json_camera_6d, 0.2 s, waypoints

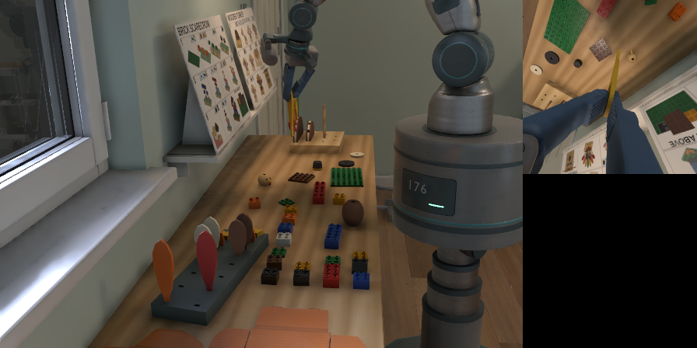R 79 -228 1660, -13 81 57, -96 4 -27, 5. Base. Camera 569, -4 -95 -31
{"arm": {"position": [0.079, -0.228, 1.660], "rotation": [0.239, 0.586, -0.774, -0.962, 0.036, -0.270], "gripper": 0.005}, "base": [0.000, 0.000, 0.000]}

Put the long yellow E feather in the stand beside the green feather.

{"arm": {"position": [0.105, -0.254, 1.758], "rotation": [0.057, 0.597, -0.800, -0.998, 0.010, -0.064], "gripper": 0.000}, "base": [0.001, 0.000, 0.000]}
